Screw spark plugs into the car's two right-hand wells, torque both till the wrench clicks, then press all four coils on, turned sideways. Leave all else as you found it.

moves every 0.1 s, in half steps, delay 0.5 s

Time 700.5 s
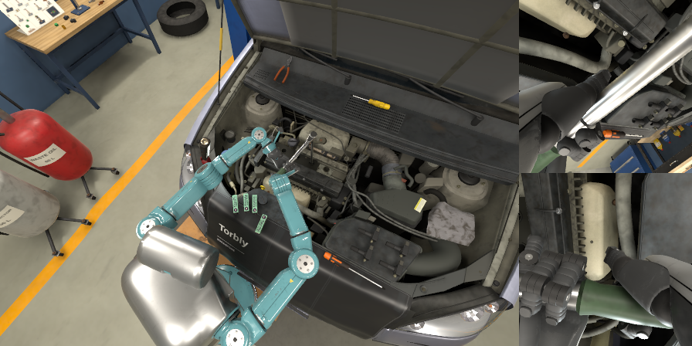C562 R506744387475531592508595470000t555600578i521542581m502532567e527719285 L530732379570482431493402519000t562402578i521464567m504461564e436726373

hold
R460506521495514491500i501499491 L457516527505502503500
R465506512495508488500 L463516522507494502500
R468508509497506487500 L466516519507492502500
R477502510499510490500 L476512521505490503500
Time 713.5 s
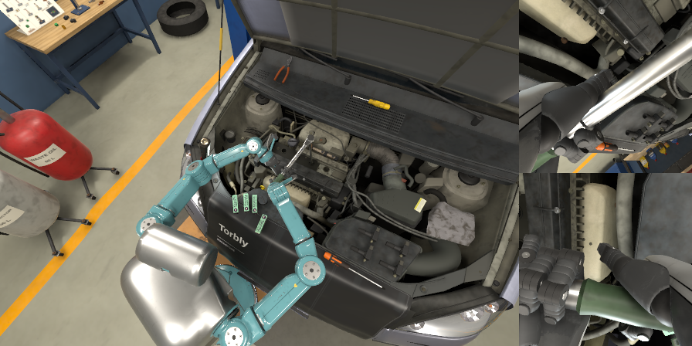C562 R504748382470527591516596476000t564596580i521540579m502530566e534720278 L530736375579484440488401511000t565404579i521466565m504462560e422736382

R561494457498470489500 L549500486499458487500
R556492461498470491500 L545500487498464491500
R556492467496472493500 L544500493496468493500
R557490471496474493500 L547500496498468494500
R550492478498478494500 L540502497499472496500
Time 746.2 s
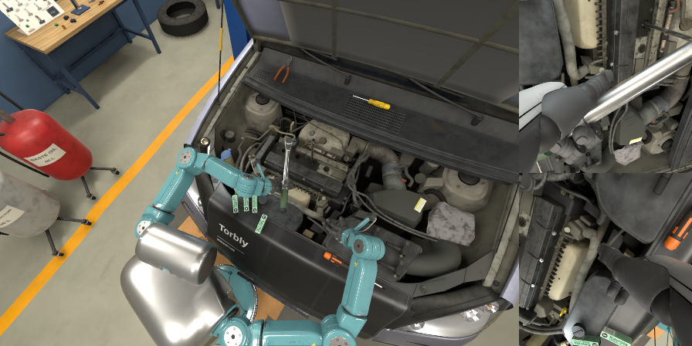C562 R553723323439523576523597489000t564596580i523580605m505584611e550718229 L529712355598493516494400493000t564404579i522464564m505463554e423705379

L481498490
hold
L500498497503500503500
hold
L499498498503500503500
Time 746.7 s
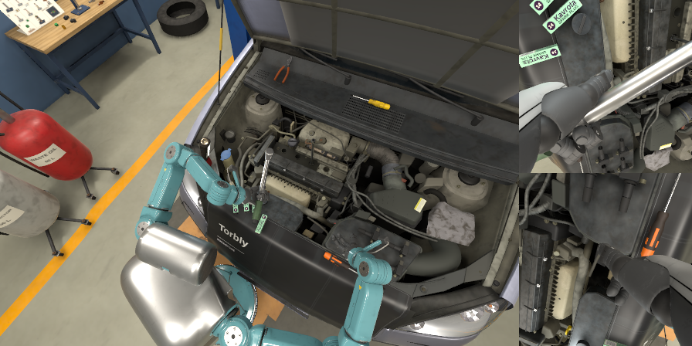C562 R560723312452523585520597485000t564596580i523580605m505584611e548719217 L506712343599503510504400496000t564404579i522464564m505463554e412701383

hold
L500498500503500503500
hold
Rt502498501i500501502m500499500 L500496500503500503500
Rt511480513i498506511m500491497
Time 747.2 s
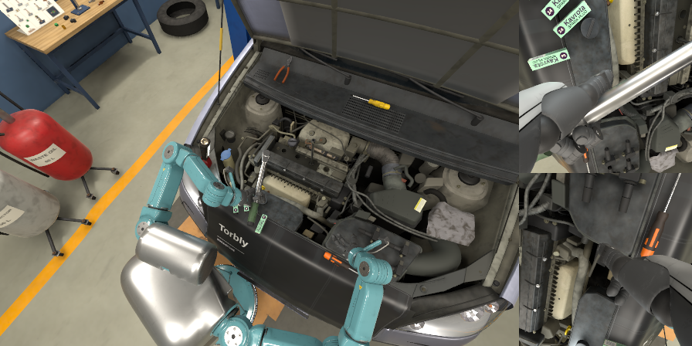C562 R560723312452523585520597485000t564596580i523580605m505584611e548719217 L504712342599505509505400497000t565404579i522464564m505463554e411700383

Rt507449532i496515518m500476489
Rt480422542i494518516m501465473
Rt443415530i494513507m501472471
Rt449444514
Rt470468499i499504499
Rt488487496i500504499m500498495
Rt493493498m500498496
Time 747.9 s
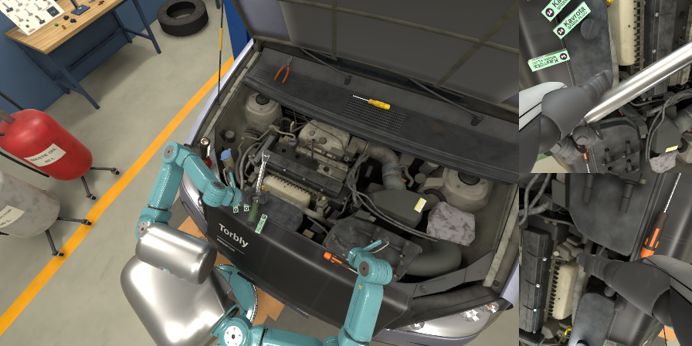C562 R560723312452523585520597485002t575563602i520593621m505567604e548719217 L504712342599506509506400496000t565404579i522464564m505463554e411700383

hold
Rt497499500
hold
hold
hold
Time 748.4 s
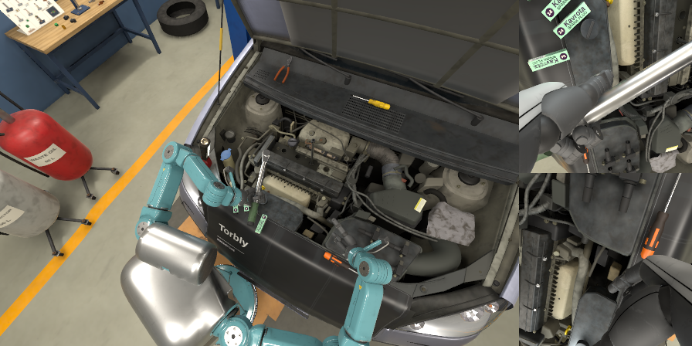C562 R560723312452523585520597485070t519490624i516605624m506545576e548719217 L504712342599506509506400496000t564404579i522464564m505463554e411700383

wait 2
R499494498 L499492498
R497480497e497488503 L497480497e506500498
R497462497e495478507 L496464495504500502500e509496495
R497452497e494472511 L496450495e506486492
R499446498e495468515 L497442497e506478489
R500452500e494468511 L500450500e502476490
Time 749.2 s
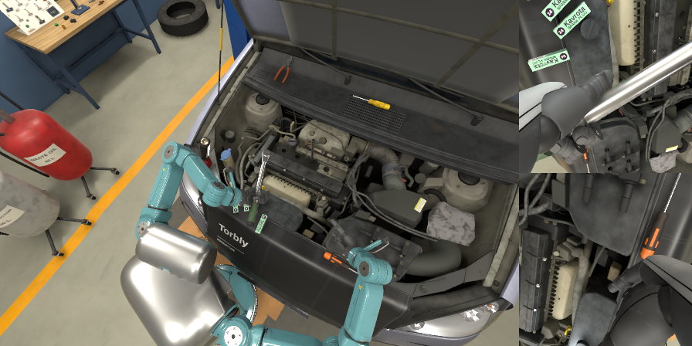C562 R560723312452523585520597485071t515488623i516605624m506543575e548719217 L504712342599506509506400496000t565404579i522464564m505463554e411700383

R500460500e494470508 L500460500e499476490
R500466500e493470504 L500462500e496474493
R499464498e493468504 L499460498e498472491
R500464500e493468504 L499462498e498472491
R498468501e494470505 L500466500e498474491
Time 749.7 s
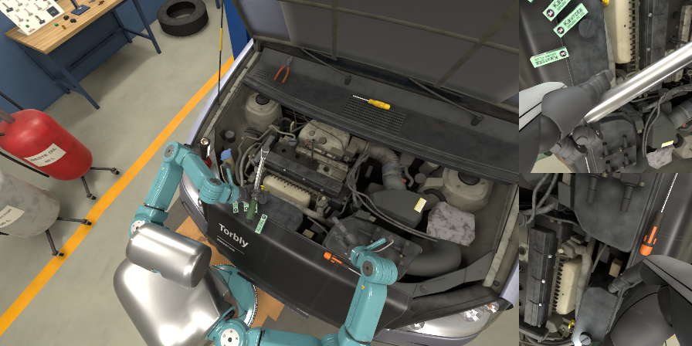C562 R559713312452523585520597485071t515488623i516605624m506543575e547713219 L503702341599505509506400496000t565404579i522464564m505463554e413698381

R500470500e494472505 L500468500e499476493
R501468502e492470507 L503464500e501478492
R501470502e492468507 L503466500e501478492
R500480500e493476504 L500478500e498484494
R500494500e497492503 L500492500e503498497
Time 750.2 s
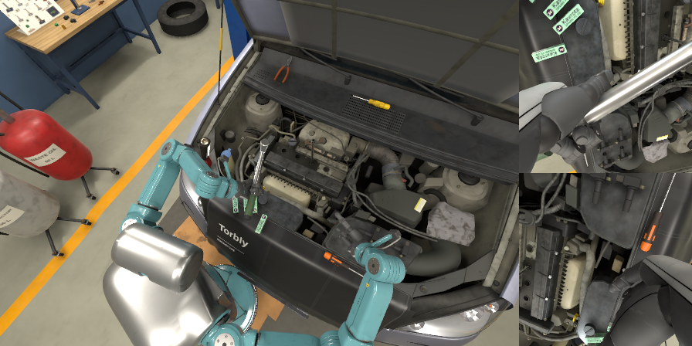C562 R560702312452523585520597485071t515488623i516605624m506543575e545705221 L503692341599505509506400496000t565404579i522464564m505463554e413691379

L500500500500500503500e503504500
L501498502e501502502
Le500494500
hold
hold
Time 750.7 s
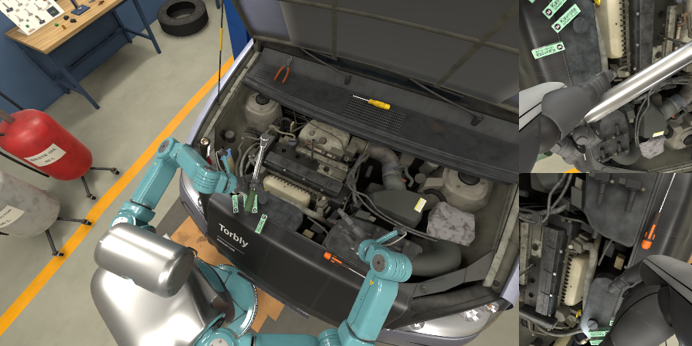C562 R560695312452523585520597485071t515488623i516605624m506543575e544697223 L504684342599505509506400495000t565404579i522464564m505463554e413686377

hold
hold
hold
hold
hold
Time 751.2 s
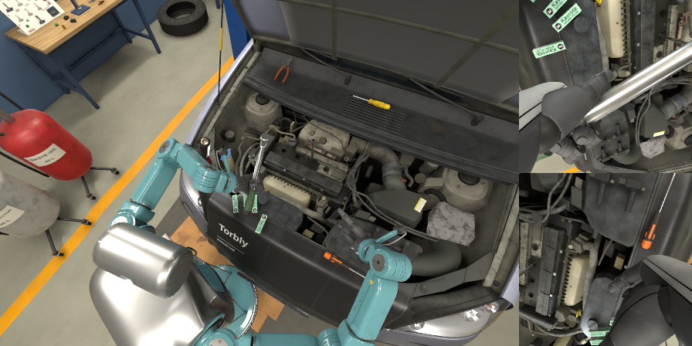C562 R560695312452523585520597485071t515488623i516605624m506543575e544697223 L504684342599505509506400497000t564404579i522464564m505463554e413687377

hold
R500498500500502500500
R501498504501504502500
R501498510504506505500
R500498518506510510500
R500496524510516515500
R501494531514522519500
R502490533518526527500
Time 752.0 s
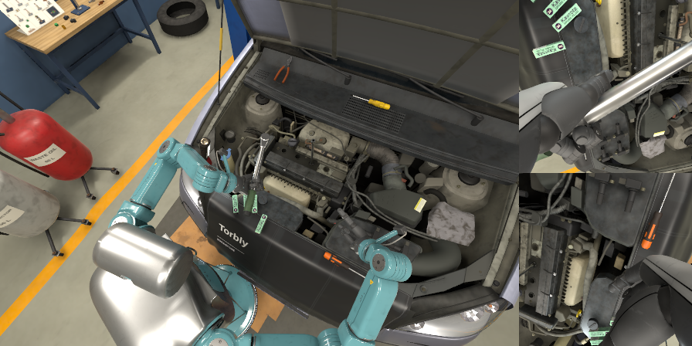C562 R560695312452523585520597485071t515488623i516605624m506543575e544697223 L504684342599505509506400497000t564404579i522464564m505463554e413687377

R503488537521528533500
R506488540521530540500e499518496
R504484541524532546500
R507482539525536553500
R510482536527536561500
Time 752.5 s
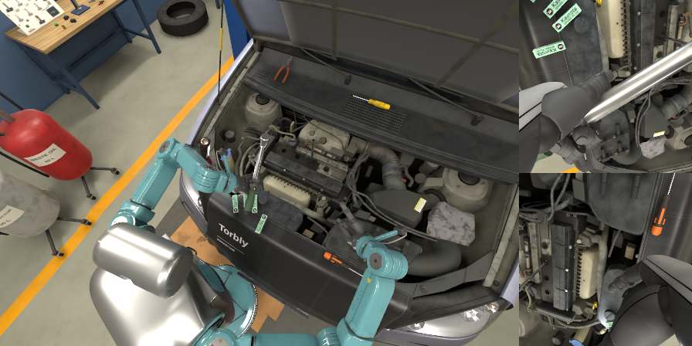C562 R561694318461512591508599490071t515488623i516605624m506543575e544700223 L504684342599506509506400496000t564404579i522464564m505463554e413687377

R514480531531536569500
R517480525533534577500
R520482517536532583500e494530487
R525486510537530590500
R530490501539528596500
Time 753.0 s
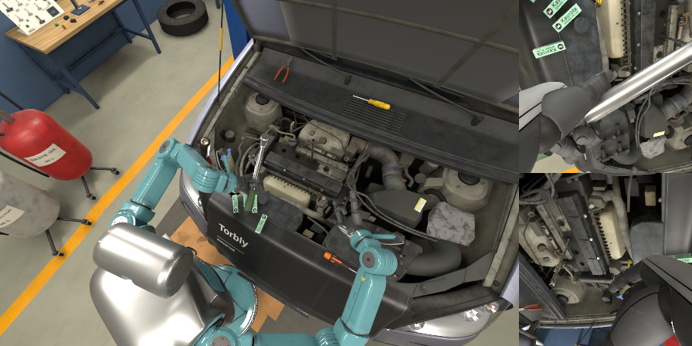C562 R563689329490484598470595513071t515488623i516605624m506543575e543705223 L504684342599506509506400497000t564404579i522464564m505463554e413687377

R533494492542524599500
R536500484546520601500
R538508477550518603500
R542516469556516603500
R544524459560514602500e482546489
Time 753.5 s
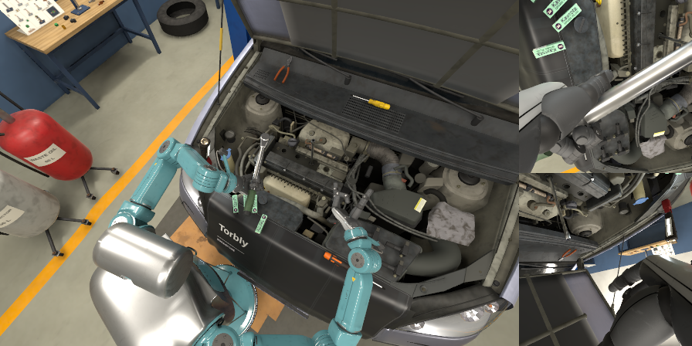C562 R570684335540467586427545551071t515488623i516606624m506543575e542713221 L504684342599506509506400496000t564404579i522464564m505463554e413687377

R543532452563514599500e484536485
R541534443566514594500e484532485
R540546439568514590500e484532485
R537554433570518583500e484530485
R533558429572520576500e483528486
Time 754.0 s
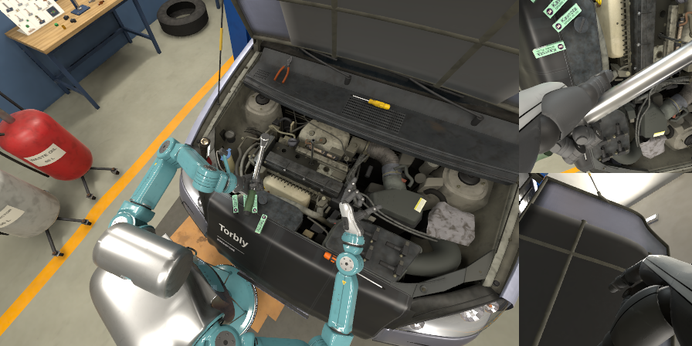C562 R581686329575492565440450563071t515488623i516606624m506543575e539722217 L504684342599506509506400496000t564404579i522464564m505463554e413687377

R528560422571524568500e481526485
R521564421568526560500e484524485
R515566420565528552500e485522486
R508564421561530545500e484520488 L500498500
R502560421556532539500e485516489
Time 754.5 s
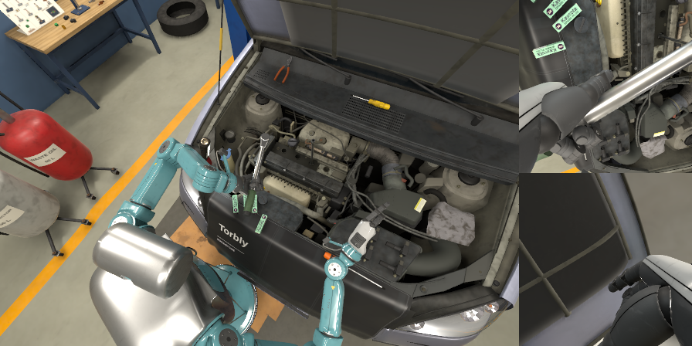C562 R592698314576522561515403517071t515488623i516606624m506543575e535730212 L504684342599506509506400497000t564404579i522464564m505463554e413687377

R495558425550532533500e486516491
R492554430545532527500e488514492
R490548437540530521500e489512494
R488542444534528518500e491510492
R486536451527524513500e492508494
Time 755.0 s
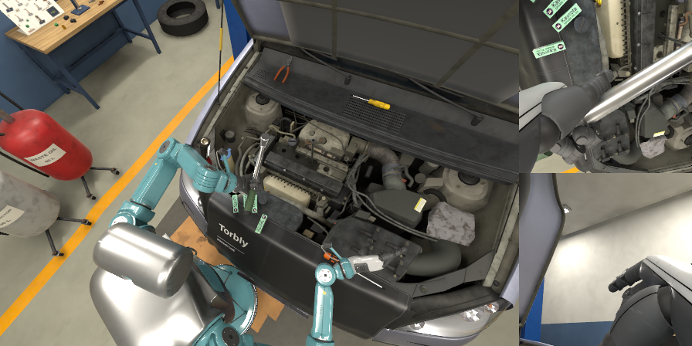C562 R598715293576526559558433454071t515488623i516606624m506543575e530736207 L504684342599506509506400497000t564404579i522464564m505463554e413687377

R487528461522520510500e493508495
R489520470517516507500e495506497
R492514478510512505500e497504500
R495508488505508503500
hold
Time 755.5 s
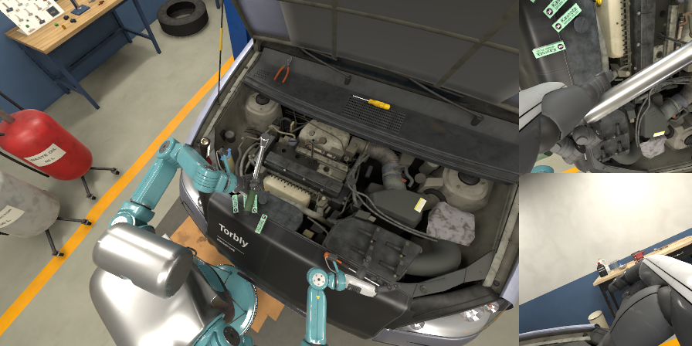C562 R596729275585524547553472419071t515488623i516606624m506543575e527739204 L504684342599506509506400496000t564404579i522464564m505463554e413687377

hold
hold
hold
hold
L499498498503500503500
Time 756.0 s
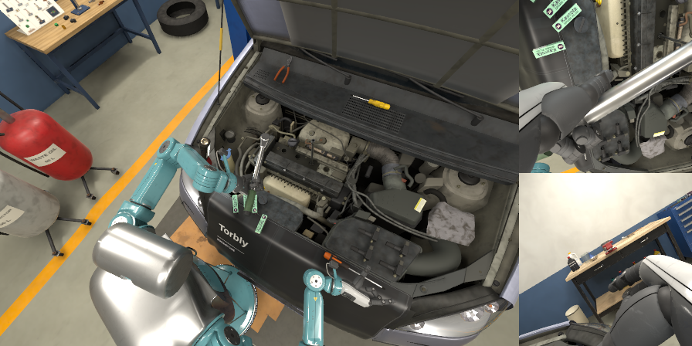C562 R594734267589523539543487411071t515488623i516606624m506543575e526741203 L504684342599506509506400496000t564404579i522464564m505463554e413687377

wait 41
B500500501
B499498507
B499495517
B498492527
R500500497 B498489536
B497486545
B497484553
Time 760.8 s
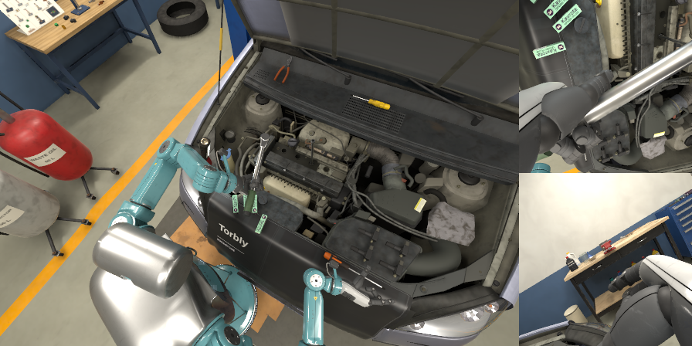C562 R594734267589523539542487410071t515488623i516606624m506543575e526741203 L504685342599506509506400496000t564404579i522464564m505463554e413687377

B497482560
B497481566
B496479571
B496478575
B496477578
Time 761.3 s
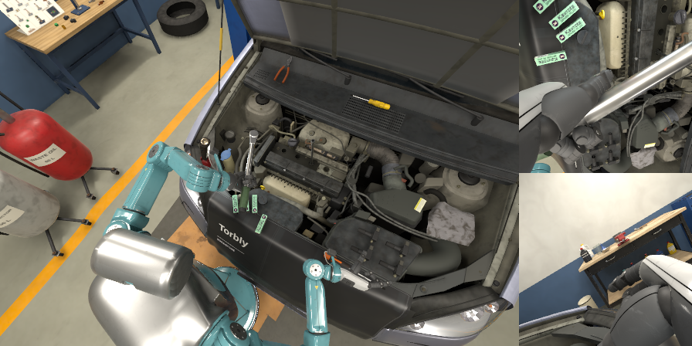C562 R594734283584523548552487416071t515488623i516606624m506543575e534741212 L496685348598506520507400497000t564404579i522464564m505463554e402687372

R500500500 B496476580
B496476580
B496476579
B497477577
B497478574
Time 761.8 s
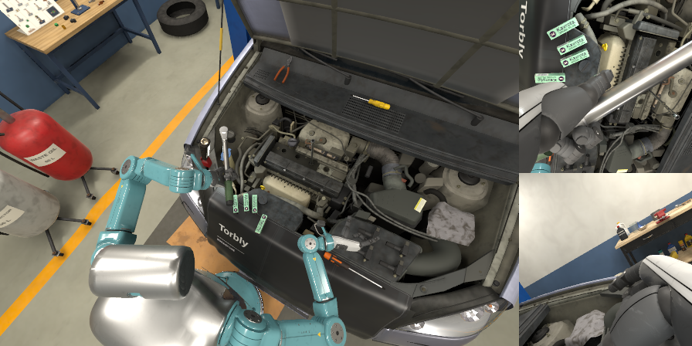C562 R588734320569523568572487432071t515488623i516606624m506543575e548741236 L477685357589506544507400499000t564404579i522464564m505463554e380687357

B497480569
B496482563
B497484556
B497486549
B498488540
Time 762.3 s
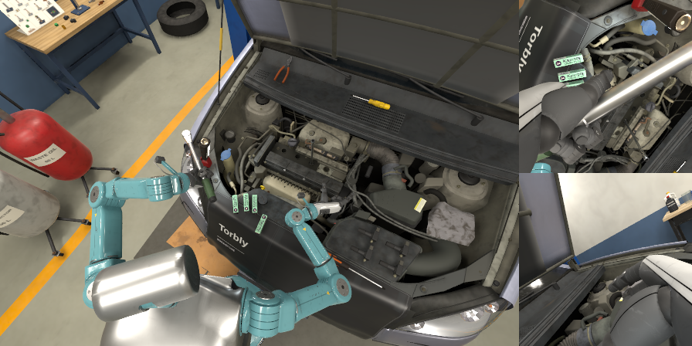C562 R570734359546523586589487456071t515488623i516606624m506543575e557741267 L453684361572506569507400501000t564404579i522464564m505463554e360687332

B498490531
B498493522
B499497512
hold
hold
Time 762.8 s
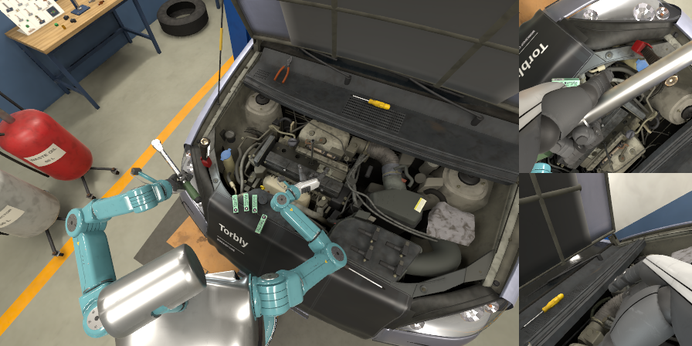C562 R548734384525523594597487478071t515488623i516606624m506543575e556741292 L434684360554506584507400503000t564404579i522464564m505463554e350687310

hold
hold
hold
hold
hold
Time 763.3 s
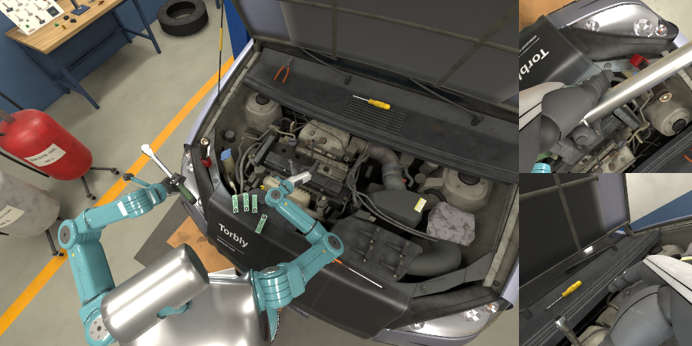C562 R540734391518523596598487485071t515488623i516606624m506543575e555741299 L428684358548506587507400503000t564404579i522464564m505463554e348687303

hold
hold
hold
hold
hold
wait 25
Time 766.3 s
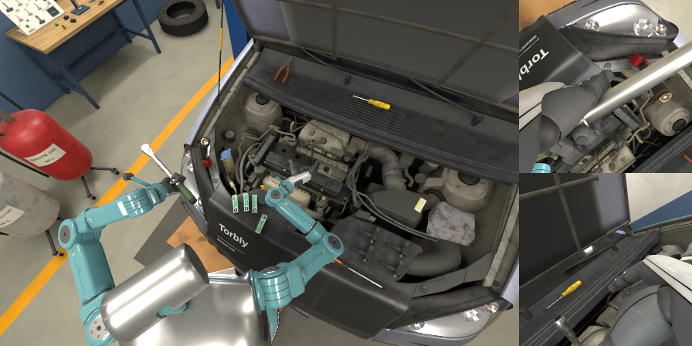C562 R540734391518523596598487485071t515488623i516606624m506543575e555741299 L428685358548506587507400503000t564404579i522464564m505463554e348687303

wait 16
R502502506t500503501i500494502 L508500501498502504500
R508506515498500501500t500508501i500486502e490510501 L518504505498506504500
R514510525497500503500t500513501i500483501e484518500 L533508511498510504500
R519514534498500504500t500512500i500488500 L544514517498514504500
R521516540498500504500t500511500i500490500 L553516518498516507500
R524518543497500505500t500512500i500488500 L556516518498518507500
R524518543t500514500i500488500 L557516517498518507500
R521516543497500503500t500512500i500489500 L556518518498518507500
R521516543495498504500t500510500i500495500 L556518518498516507500
R521518543497498505500t500501500i500496500 L556516518497516505500
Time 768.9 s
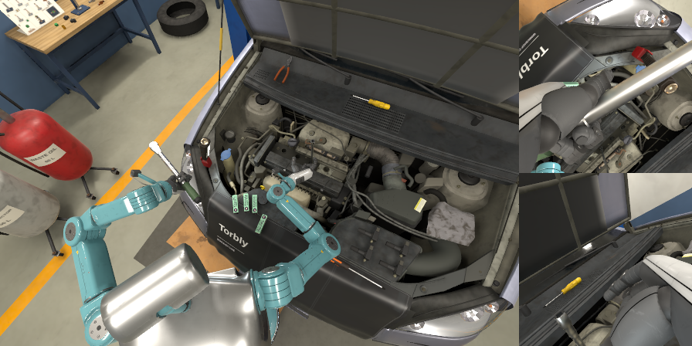C562 R543736396518525595598489485050t515500624i516588625m506543575e553743300 L434687361554507584508400503000t564404579i522464564m505463554e352688305

R523516541498500504500t501514497i501483496m500500498 L556516518497518505500
R520516541498500504500t500502500i499499500m500501500 L556516518498518507500
R516514536497500503500t500507499i500495499m500500499 L554518519500518506500
R512512532t499497501i499508501m500500501e487490522 L556516518500518506500
R507510529 L557516519498516507500
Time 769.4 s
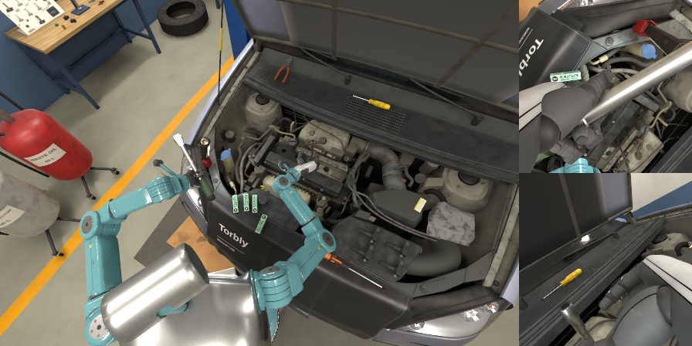C562 R548741408516529594599492485025t515518624i516573626m506543575e549743304 L450692366566511574512401503000t564404579i522464564m505463554e363690310

R507508529 L556516518498516507500e548490503
R504508526 L554516516500516506500e543482500
R503506524 L549514516500516506500e544478499
R502506517 L537508512500512506500e534480497
R502504511 L524504509500508506500e523484496
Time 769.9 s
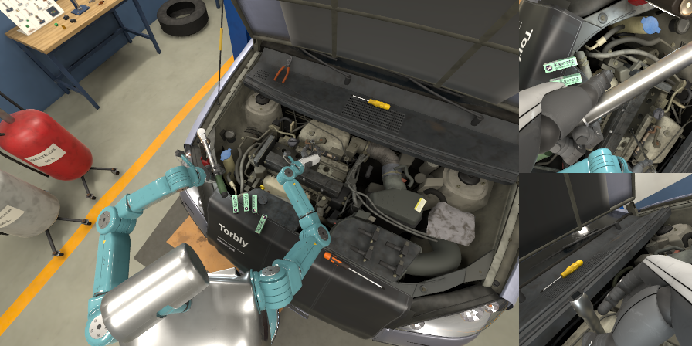C562 R553746418515531594599494486014t515525624i516566624m506544574e544742310 L465697371577514562516401503000t564404579i522464564m505463554e375692313

R501502504 L510500502e510490496
Le503494497
Re499494498
hold
hold
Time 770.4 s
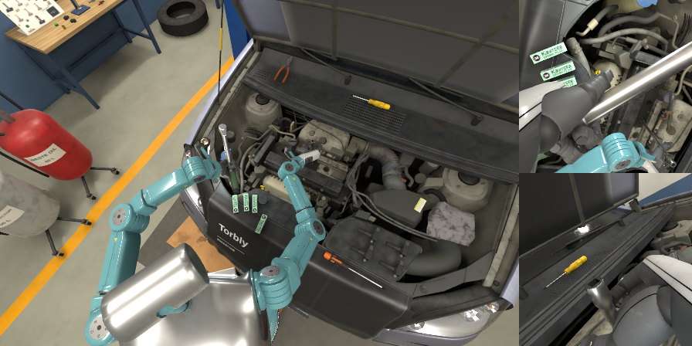C562 R554748425515531594599494486019t515523624i515571625m506543574e540740315 L479702375585517550519402502000t564404579i522464564m505463554e387689314

hold
L498498501503500503500
hold
Rt500505500i500497500
hold
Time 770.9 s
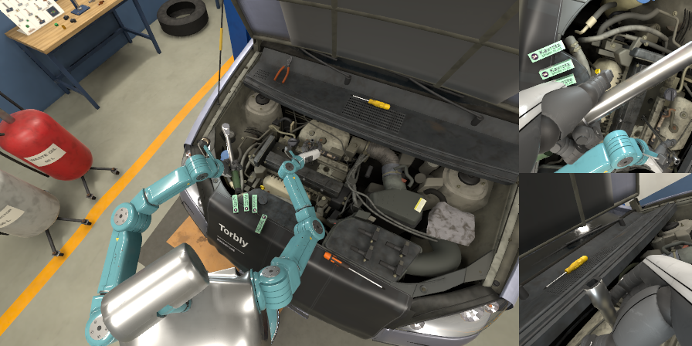C562 R555748426515531594599494486019t515523624i515571625m506543574e540740315 L480702375585518549519402502000t565404579i522464564m505463554e388687314

Rt500505500i500497500
Rt500504500i500497500
Rt500504500i500497500
Rt500504500i500497500
Rt500504500i500497500
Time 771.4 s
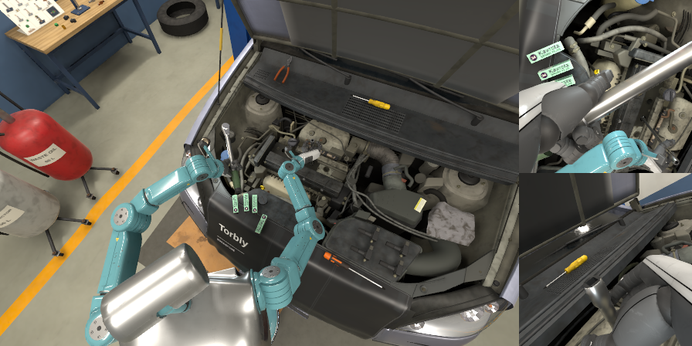C562 R555748426515531594599494486018t515523624i515570625m506543574e540740315 L480702376585518549520402502000t564404579i522464564m505463554e388688314

Rt500504500i500497500
Rt500504500i500497500
Rt500504500i500497500
Rt500504500i500496500
Rt500504500i500496500
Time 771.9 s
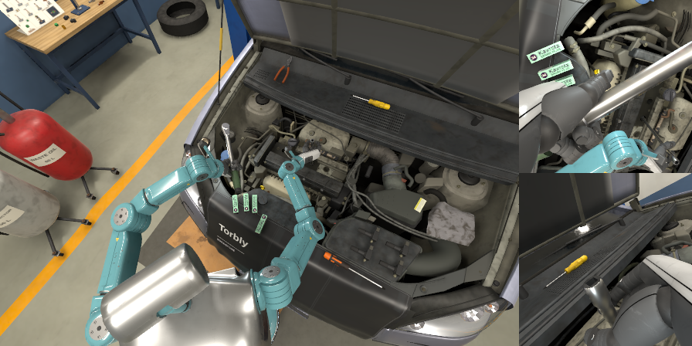C562 R555748426515531594599494486009t515531624i515566625m506543574e540740315 L480702376585518549520402502000t564404579i522464564m505463554e388688314

Rt500504500i500496500
Rt499504500i500496500
Rt500504500i501496500
Rt500503500i501496500
Ri500496500
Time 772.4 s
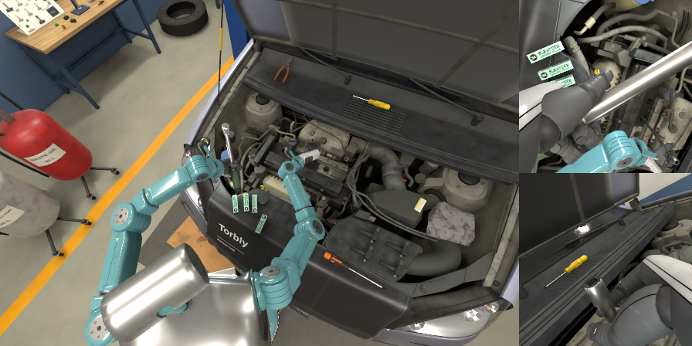C562 R555748426515531594599494486001t515537624i516562625m506543574e540740315 L480702376585518549520402502000t564404579i522464564m505463554e388688314

Ri500496500
Ri500497500
Rt501512496i502489496m500500499
Rt502518493i503484493m500500497
R501498502498500501500t502519493i503483493
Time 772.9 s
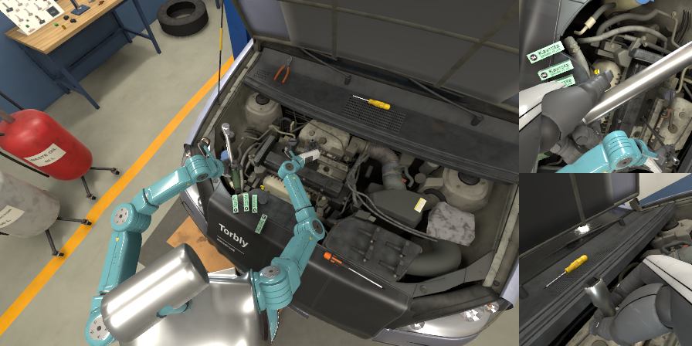C562 R555748426515531594599494486000t515542625i516556625m506543574e540740315 L480702376585518549520402502000t564404579i522464564m505463554e388688314

R504498505t504532483i506471483m500500497
R507498508497500503500t506540476i508463475m500500497
R511498512495500504500m500500497
R514496517497500505500m500500497
R516496518494500505500t510537477m500500497
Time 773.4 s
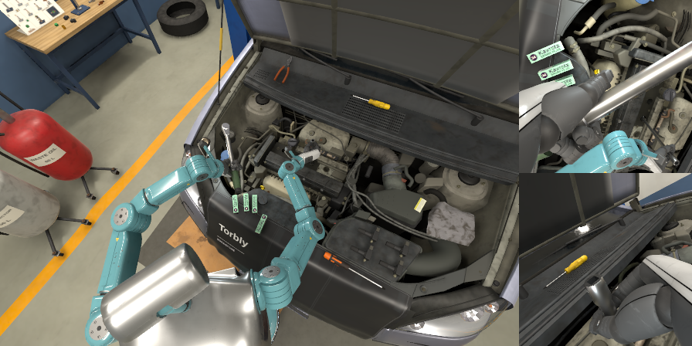C562 R555748426515531594599494486000t515543624i517552625m506543573e540740315 L480702376585518549520402502000t564404579i522464564m505463554e388688314

R516496518494500505500m500500497
R516496518494500505500t512536478m500500497
R513496515495500504500i506472481m500500497
R509496511t514533479m500501497
R505496506
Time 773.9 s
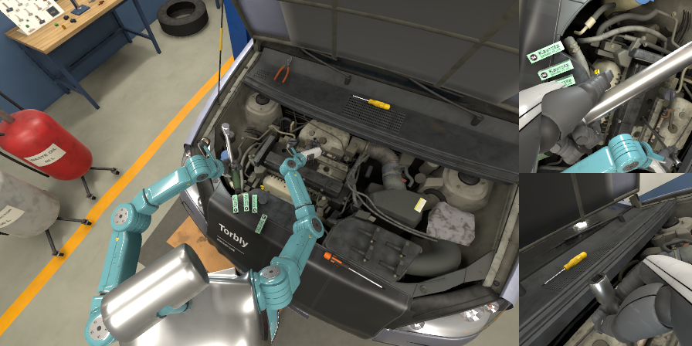C562 R557748429514534593599497486000t510547623i517551625m506544568e538738318 L480702376585518549520402502000t564404579i522464564m505463554e388688314

R503496500499500498500
R502496499t515532480
hold
hold
Rt516532480i506473482
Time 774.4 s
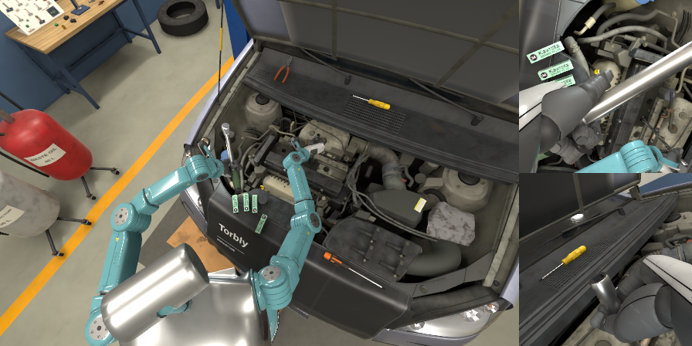C562 R560747433513539591599501486000t508551621i518545622m506545563e536734322 L480702376585518549520402502000t564404579i522464564m505463554e388688314

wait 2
R499494498
R497492500
R497486500t517532479
R497484500
R499480498
R500478497t518532479i506474482 L499496496501500502500
R500480497
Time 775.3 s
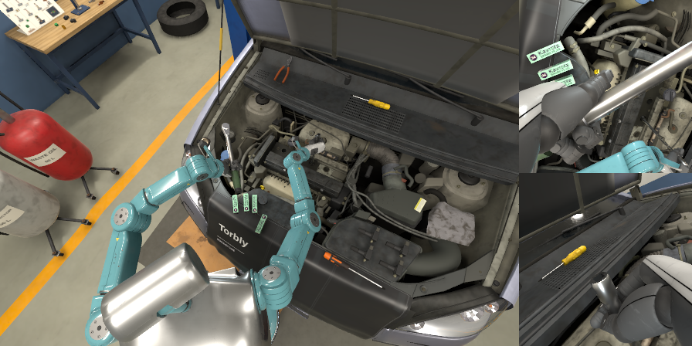C562 R560747434513539591599501486000t509551621i518545622m506546562e536734322 L480703376585518549520402502000t564404579i522464564m505463554e388688314

R499480498
R497480497
R499482496t519532478i506475483
R500484497
R500486497t520532478
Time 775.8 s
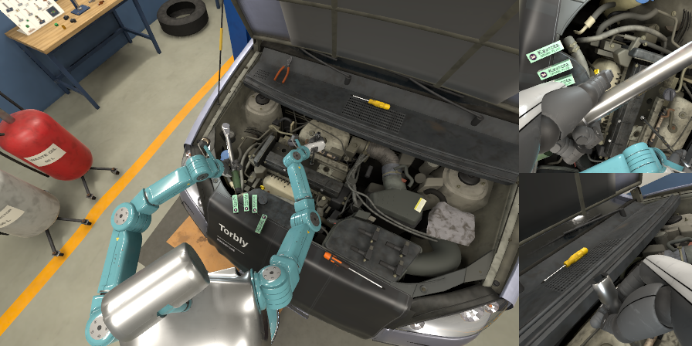C562 R560745434513539591599500486000t509551621i518545622m506546562e536733322 L480703376585518549519402502000t564404579i522464564m505463554e388688314

R500486497t520532479
R499486498i506475484
R499490498
hold
hold
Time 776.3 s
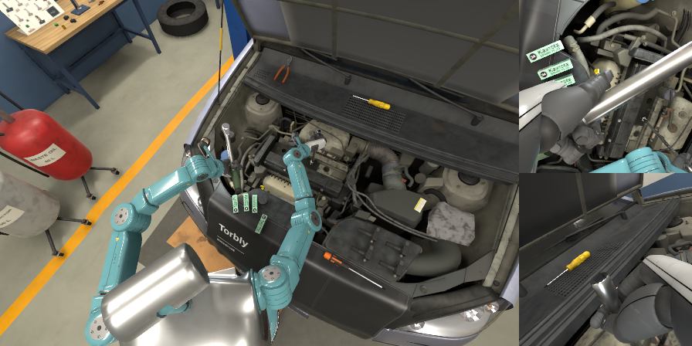C562 R560740434513539591599500486000t509552620i518544622m506546562e537732323 L480703376585517549519402502000t564404579i522464564m505463554e388688314

Rt521532478
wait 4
R502492499
R502484499
R500472497
R499466498
R499460498
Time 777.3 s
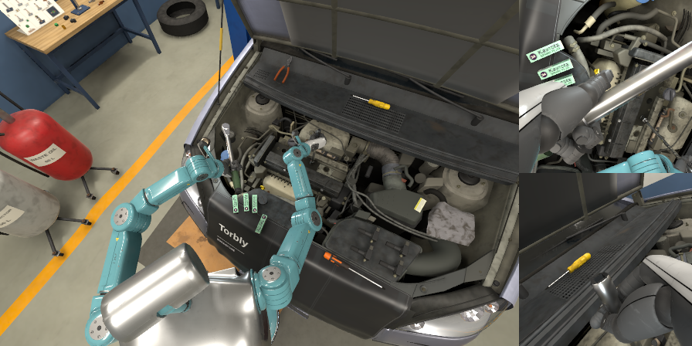C562 R560738434513539591599500486000t509552620i518544622m506546562e537732323 L480703376585517549519402502000t564404579i522464564m505463554e388688314

R500458497e508482503
R503458497e510480505
R503460497
R506462495
R512466492
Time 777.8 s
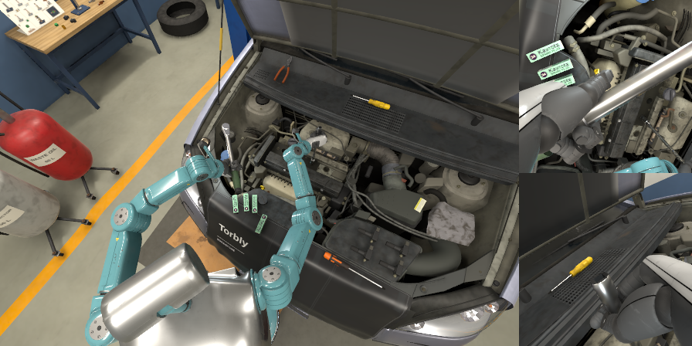C562 R560733434513539591599500486000t509552620i518544622m506546562e537730323 L480703376585517549519402502000t564404579i522464564m505463554e388688314

R518476487t522532478i506476484
R525484483
R531492481
R533496479
R533498479i505477485
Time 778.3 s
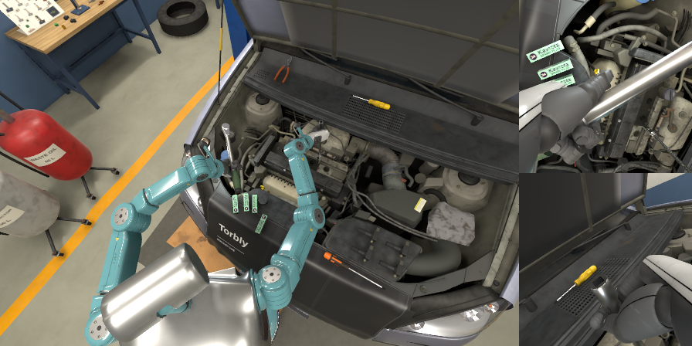C562 R561723433513539591599500486000t509552620i518544622m506546562e539726324 L480703376585517549519402502000t564404579i522464564m505463554e388688314

R534500478
R534500478
R533500479
R531504481
R525508483
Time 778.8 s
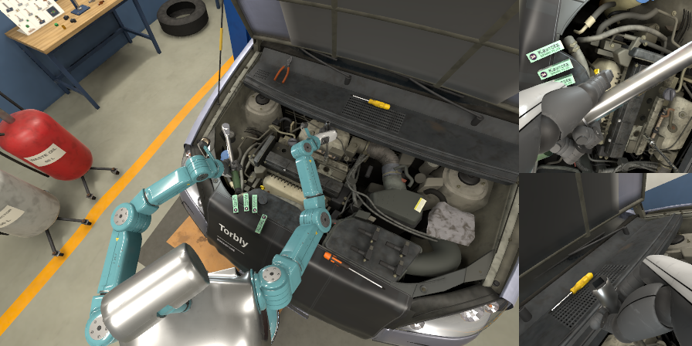C562 R569721429513539591599500486000t510552620i518543621m506546561e544726321 L480703376585517549519402502000t564404579i522464564m505463554e388688314

R518510487e518498484
R511510491
hold
R503510500
hold
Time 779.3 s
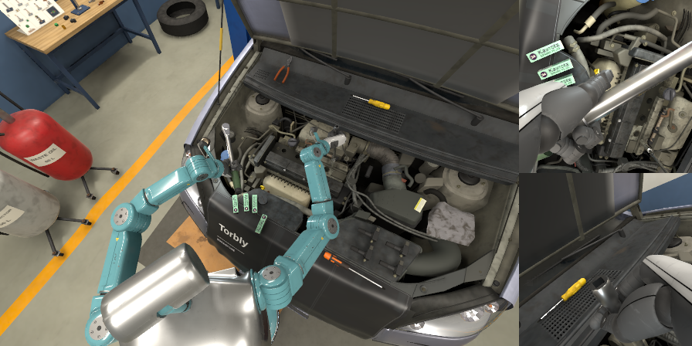C562 R577722424513539591599500486000t510552620i519543621m506546561e551727316 L480703376585517549519402502000t564404579i522464564m505463554e388688314

hold
hold
R500500500
R500490500
R501480502
R500474500
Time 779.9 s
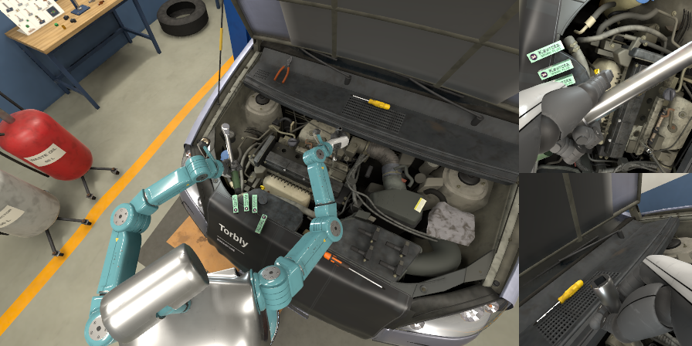C562 R579722422513539591599500486000t510552620i519543621m506546561e553726314 L480702375585517549519402502000t564404579i522464564m505463554e388688314

R499480498
hold
R499498498
hold
hold
hold
